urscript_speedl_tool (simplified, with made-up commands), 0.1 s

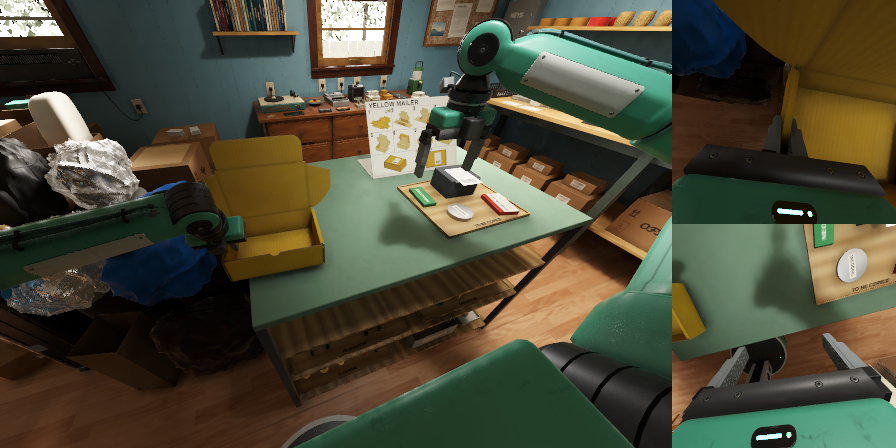R 238 234 453, 0 100 0, 97 0 24, 110. L -271 429 397, -10 91 41, 97 0 24, 9. Base. Head -20 41. Camera 489, 0 66 75, 100 0 0

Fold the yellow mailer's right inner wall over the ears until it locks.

right: speedl(in_tool([-0.004, -0.014, -0.006, -0.03, 0.00, 0.00]), a=5)
right: rq_move(0)
left: speedl(in_tool([-0.003, -0.012, -0.001, -0.02, 0.00, -0.01]), a=5)
left: rq_move(245)
set_base([-0.002, -0.114, 0.02])
set_head([0.00, 0.00])
